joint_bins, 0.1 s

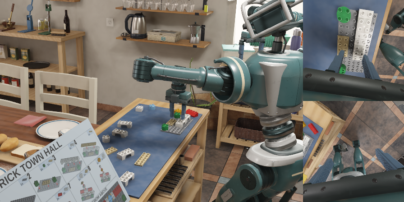R joints 131 42 -94 116 -52 98 -105, 323 -142 318, 0 0 -100, 0 -100 0, 110. L joints 107 65 -119 130 -93 75 6, 342 250 64, 0 0 -100, -84 -54 0, 47. Torso joints 379. Base. Camera -1013 1104 722, 83 -44 -35, -46 -89 2

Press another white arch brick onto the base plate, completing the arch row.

128 128 128 128 128 128 128 255 129 136 129 117 130 132 82 114 128 128 128 128
